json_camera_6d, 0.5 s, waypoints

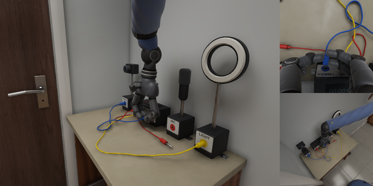R 16 109 683, -10 96 28, -58 -28 77, 8, tips 0 -18 158, 15 8 160, -15 16 160. Base. Camera 304, 2 -97 -23
{"arm": {"position": [0.016, 0.109, 0.683], "rotation": [-0.811, 0.082, -0.579, -0.576, -0.282, 0.767], "gripper": 0.008, "thumb": [0.000, -0.018, 0.158], "index": [0.015, 0.008, 0.160], "middle": [-0.015, 0.016, 0.160]}, "base": [0.000, 0.000, 0.000]}

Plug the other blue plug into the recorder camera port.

{"arm": {"position": [0.021, 0.107, 0.688], "rotation": [-0.811, 0.073, -0.581, -0.575, -0.286, 0.766], "gripper": 0.000, "thumb": [0.000, -0.001, 0.148], "index": [0.015, -0.006, 0.152], "middle": [-0.015, 0.003, 0.153]}, "base": [0.000, 0.000, 0.000]}
